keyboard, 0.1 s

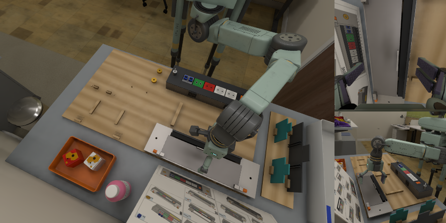R 155 560 102, -5 99 -12, 38 13 92, 120. Base. Camera 624, 3 90 42, 100 -4 0

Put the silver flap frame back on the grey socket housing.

> f2 s1
